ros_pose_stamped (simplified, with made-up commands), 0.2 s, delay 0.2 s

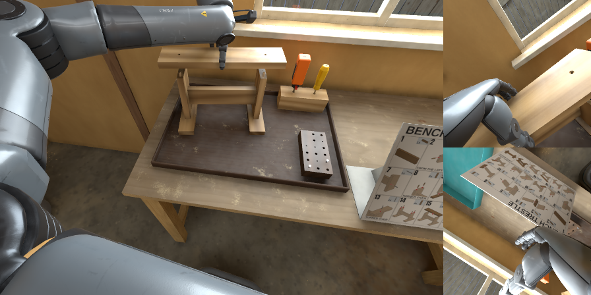R 616 -426 1239, 100 3 0, 0 0 -100, 90, tips 17 -7 124, 28 99 125, 6 100 124, -17 101 121. L 725 200 1112, 2 -1 -100, -96 -28 -2, 83, tips 17 4 124, 28 -96 125, 6 -97 125, -17 -97 121. Base. Camera 122 22 1461, 57 17 -80, 29 -96 0
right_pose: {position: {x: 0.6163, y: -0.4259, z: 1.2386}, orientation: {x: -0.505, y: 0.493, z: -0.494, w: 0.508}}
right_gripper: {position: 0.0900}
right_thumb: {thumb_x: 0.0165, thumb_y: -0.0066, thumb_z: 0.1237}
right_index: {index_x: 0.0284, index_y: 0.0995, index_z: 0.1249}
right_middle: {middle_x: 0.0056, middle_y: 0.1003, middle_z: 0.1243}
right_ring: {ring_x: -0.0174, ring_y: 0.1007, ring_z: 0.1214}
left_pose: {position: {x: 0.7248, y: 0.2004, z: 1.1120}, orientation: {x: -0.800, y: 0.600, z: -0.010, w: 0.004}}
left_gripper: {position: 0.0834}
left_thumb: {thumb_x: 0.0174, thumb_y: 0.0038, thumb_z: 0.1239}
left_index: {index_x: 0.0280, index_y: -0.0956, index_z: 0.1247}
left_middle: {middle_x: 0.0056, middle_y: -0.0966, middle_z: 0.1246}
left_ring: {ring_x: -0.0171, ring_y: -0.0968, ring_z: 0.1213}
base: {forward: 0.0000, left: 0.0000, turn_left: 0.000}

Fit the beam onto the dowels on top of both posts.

right_pose: {position: {x: 0.6157, y: -0.4266, z: 1.2385}, orientation: {x: -0.505, y: 0.493, z: -0.494, w: 0.508}}
right_gripper: {position: 0.0904}
right_thumb: {thumb_x: 0.0164, thumb_y: -0.0066, thumb_z: 0.1242}
right_index: {index_x: 0.0285, index_y: 0.0995, index_z: 0.1249}
right_middle: {middle_x: 0.0056, middle_y: 0.1006, middle_z: 0.1246}
right_ring: {ring_x: -0.0177, ring_y: 0.1005, ring_z: 0.1215}
left_pose: {position: {x: 0.7216, y: 0.1999, z: 1.1002}, orientation: {x: -0.797, y: 0.604, z: -0.010, w: 0.004}}
left_gripper: {position: 0.0683}
left_thumb: {thumb_x: 0.0200, thumb_y: -0.0463, thumb_z: 0.1190}
left_index: {index_x: 0.0260, index_y: -0.0656, index_z: 0.1238}
left_middle: {middle_x: 0.0056, middle_y: -0.0804, middle_z: 0.1235}
left_ring: {ring_x: -0.0170, ring_y: -0.0888, ring_z: 0.1220}
base: {forward: 0.0001, left: 0.0000, turn_left: 0.000}
